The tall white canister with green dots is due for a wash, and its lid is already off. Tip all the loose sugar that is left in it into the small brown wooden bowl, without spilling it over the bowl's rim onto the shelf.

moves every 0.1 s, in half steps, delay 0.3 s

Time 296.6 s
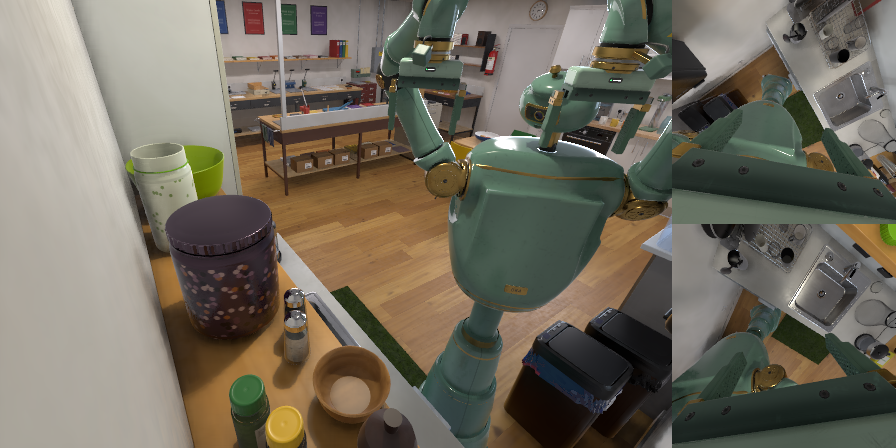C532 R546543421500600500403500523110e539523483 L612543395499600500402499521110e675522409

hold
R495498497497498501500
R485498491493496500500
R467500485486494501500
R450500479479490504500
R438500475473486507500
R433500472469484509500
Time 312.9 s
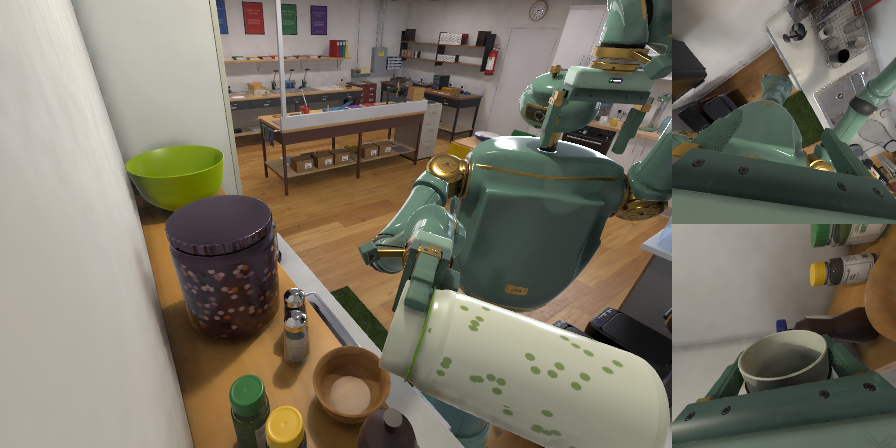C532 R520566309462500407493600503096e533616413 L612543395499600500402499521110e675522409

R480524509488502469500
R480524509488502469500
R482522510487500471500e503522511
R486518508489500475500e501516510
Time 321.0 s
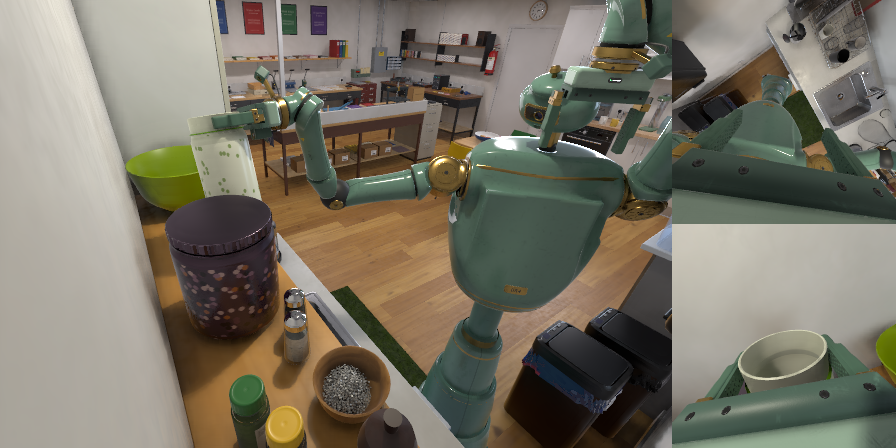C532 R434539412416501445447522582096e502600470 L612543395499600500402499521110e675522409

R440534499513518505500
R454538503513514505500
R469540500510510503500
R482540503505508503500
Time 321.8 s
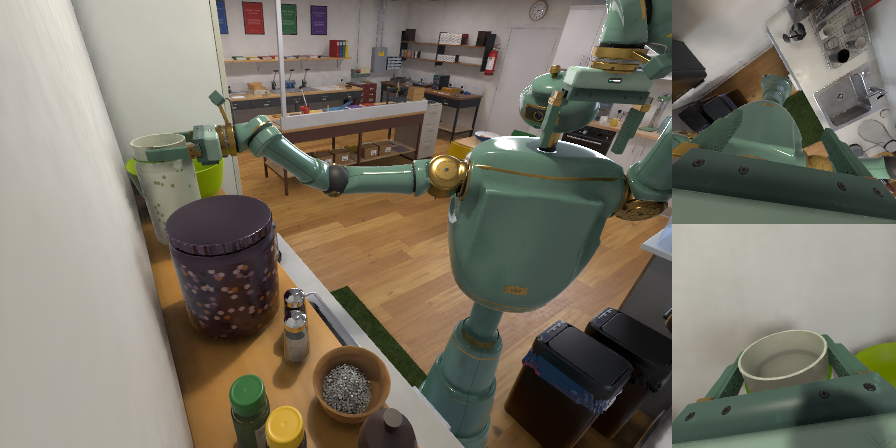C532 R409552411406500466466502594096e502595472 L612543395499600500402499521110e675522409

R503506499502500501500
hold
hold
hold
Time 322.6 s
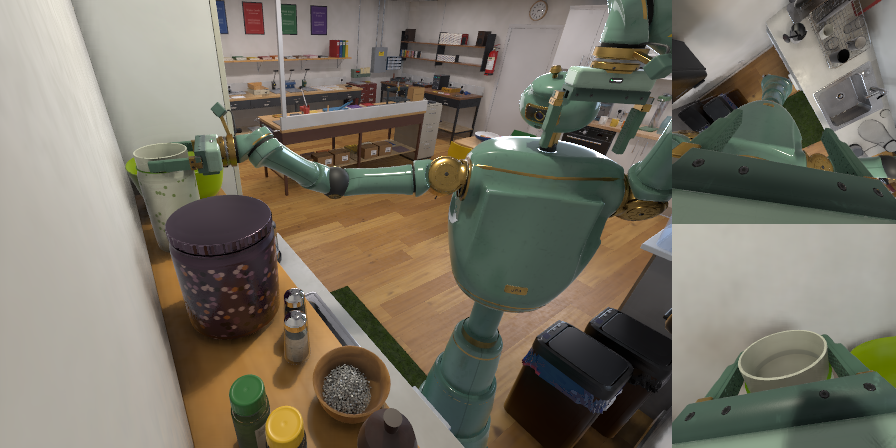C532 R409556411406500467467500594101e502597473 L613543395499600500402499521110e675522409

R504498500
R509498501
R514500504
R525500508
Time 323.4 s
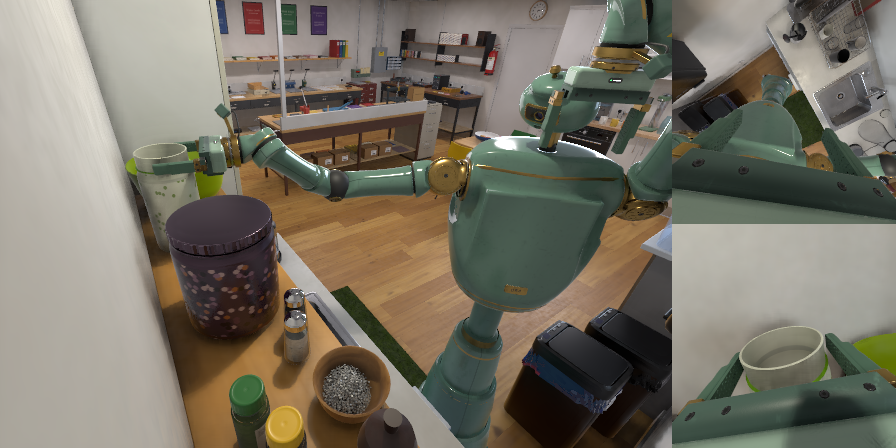C532 R413557412406500467467500594110e503603474 L612543395499600500402499521110e675522409

R580498529
R579498528
R572498527
R553498520
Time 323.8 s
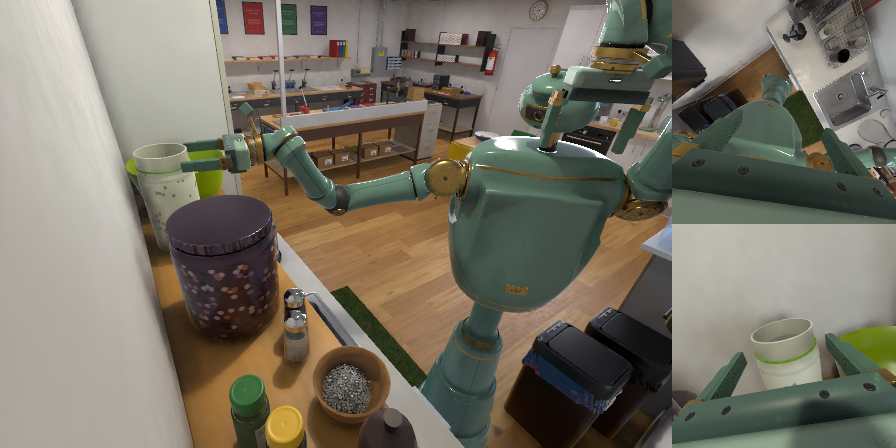C532 R427557418406500466466500594110e506616472 L612543395499600500402499521110e675522409

R533500511e505510503
R514500504
hold
hold
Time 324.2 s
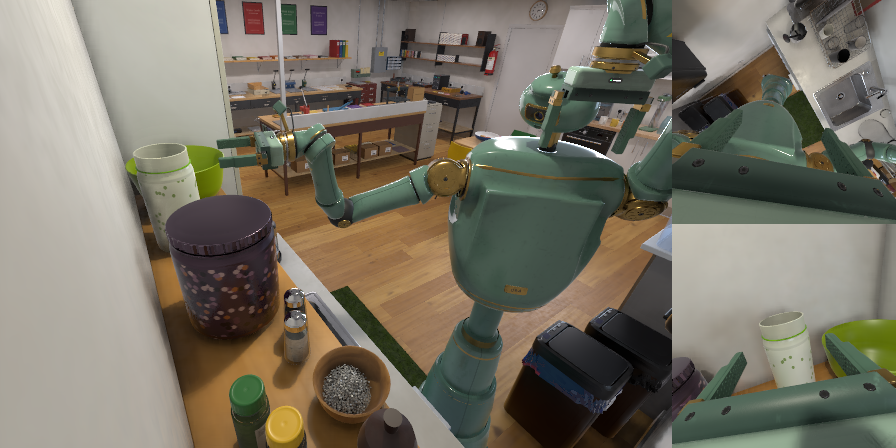C532 R441557423406500467467500594110e509621471 L613543395499600500402499521110e675522409

R503498499
hold
hold
hold
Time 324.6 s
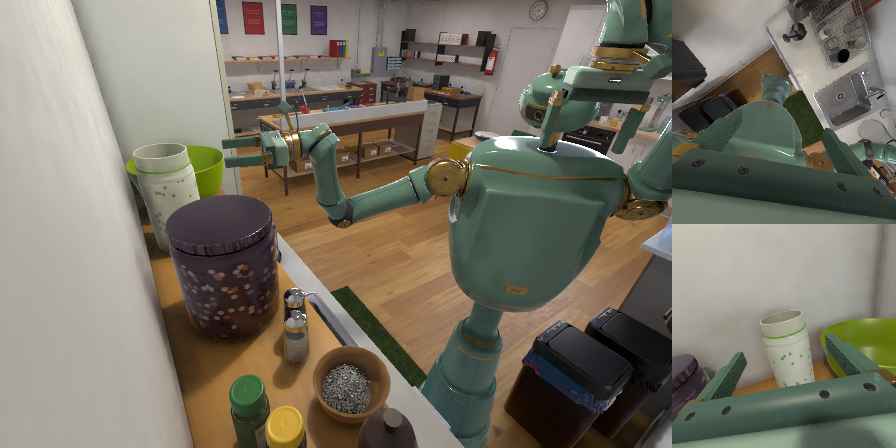C532 R442557423406500467467500594110e509621471 L612543395499600500402499521110e675522409

hold
hold
hold
hold
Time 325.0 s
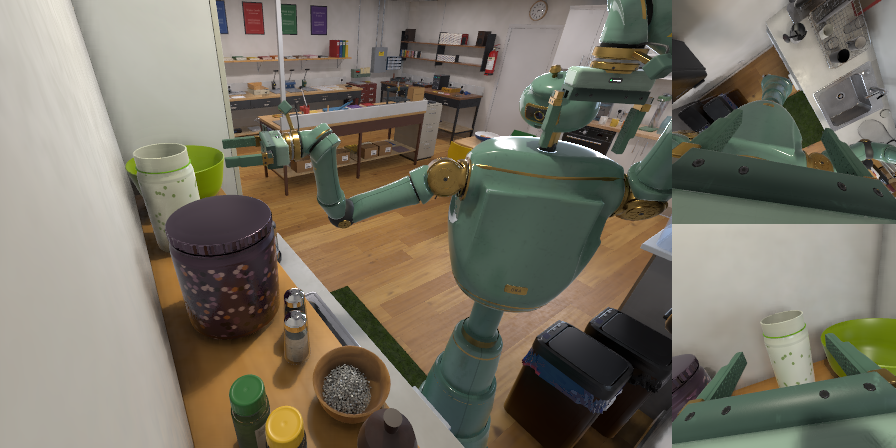C532 R442557423406500467467500594110e509621471 L612543395499600500402499521110e675522409

hold
hold
hold
hold
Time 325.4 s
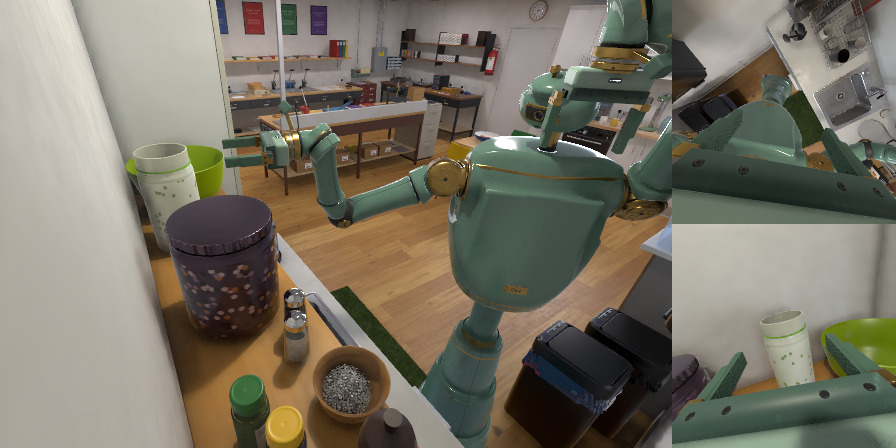C532 R442557423406500467467500594110e509621471 L612543395499600500402499521110e675522409

done
